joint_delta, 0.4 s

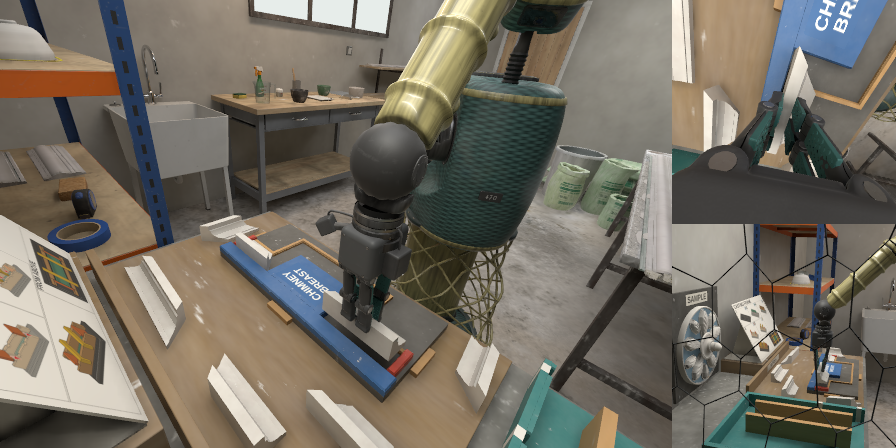R joints 148 -9 -17 109 24 -44 96, 703 -306 111, 1 0 -100, -83 56 -1, 14. Torso joints 537. Camera 1048 -313 447, -86 -11 -49, -18 98 8

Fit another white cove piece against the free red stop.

R485501502502503515499486
